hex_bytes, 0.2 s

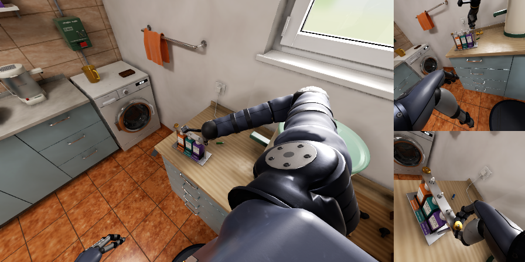R 47 605 490, -1 100 0, 10 0 99, 15, tips 11 32 124, 25 61 124, 6 63 125, -10 42 56, -22 42 51. L -262 633 20, 33 94 7, -7 10 -99, 96, tips 15 12 123, 21 -106 124, 4 -106 125, -13 -107 122, -28 -104 102. Base. Head -44 47. Camera 778, 0 73 68, 100 0 0

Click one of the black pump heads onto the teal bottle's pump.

8008008008007EB997FFD81680D7FD80180D80B8008008008058167F7800800800800800800800800800000800800800800800800800800800800800800800800800800800800800800
